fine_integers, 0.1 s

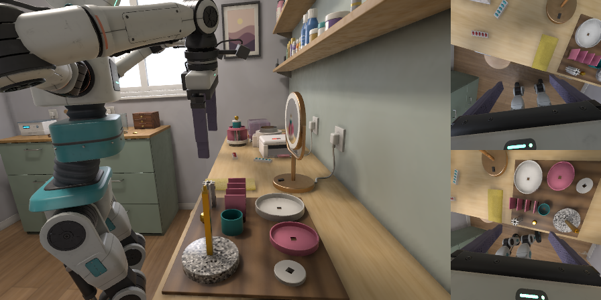R 366 -376 247, 7 26 -96, -41 -87 -27, 128. L 440 -12 291, 0 0 -100, 0 -100 0, 128. Base. Camera 228 -921 361, 30 92 -25, 94 -33 -5
36586,-37554,24665,-27981,6243,-238,12800,44042,-1235,29095,31411,16,10,12800,0,0,0

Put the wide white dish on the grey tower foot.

37528,-36082,24673,-28334,5788,-269,12800,44040,-1228,29102,31409,17,7,12800,-26,-1,-1
